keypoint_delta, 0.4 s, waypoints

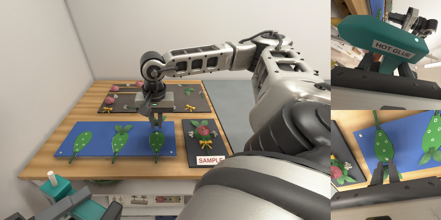R -31 345 333, 0 100 0, -100 0 -1, 13. L -150 304 85, 69 17 71, 11 -98 13, 53. Base. Head -46 40. Camera 1282, 0 64 77, 100 0 0

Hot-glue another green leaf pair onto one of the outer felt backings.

R501532499494500501503500501 L500500500500503499501495501
